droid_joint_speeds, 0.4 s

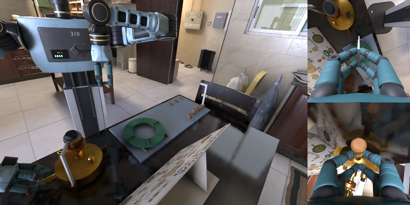R joints 44 42 -64 70 -64 63 -27, 494 -131 818, -5 78 -63, -88 -33 -34, 14, tips 18 -16 130, 19 14 130, -19 5 130, -19 -5 130. L joints 106 44 -87 120 -73 96 -109, 371 118 1092, -1 0 -100, -99 12 1, 0, tips 18 7 130, 19 -8 131, -19 -8 131, -19 7 130. Torso joints 724. Base. Camera 892 77 1302, -78 37 -51, 40 92 5

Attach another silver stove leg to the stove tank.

[0.00, 0.00, 0.00, 0.00, 0.00, 0.00, 0.00, 1.00, 0.000, 0.000, 0.000, 0.000, 0.000, 0.000, 0.000, 0.000, 0.000, 0.000, 0.000, 0.000, -0.10, -0.84, 0.03, -0.67, -0.10, -0.03, -0.55, 1.00, 0.000, 0.000, 0.000, 0.000, 0.000, 0.000, 0.000, 0.000, 0.000, 0.000, 0.000, 0.000, 0.000, 0.000, 0.000, 0.000]
